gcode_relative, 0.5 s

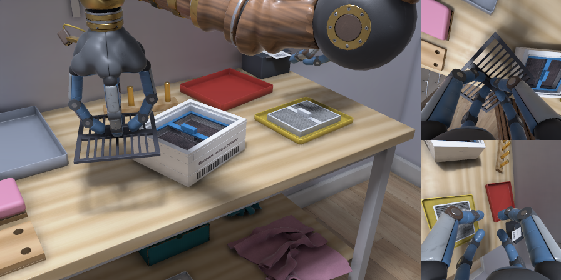R 551 -200 187, 66 6 -75, 34 -91 23, 50, tips 0 -35 179, 35 0 178, 0 35 179, -35 0 179. L 647 310 158, 0 -1 -100, 75 -66 0, 7, tips 0 12 179, 30 -1 178, 0 -15 178, -27 -1 178. Base. Camera 59 787 544, 53 -69 -49, -79 -62 0

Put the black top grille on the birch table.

T1 G91 G1 X0.0 Y0.0 Z0.0 A0.0 B0.0 C0.0 S50.1
T2 G91 G1 X1.8 Y42.4 Z-77.0 A0.0 B0.2 C19.9 S0.0
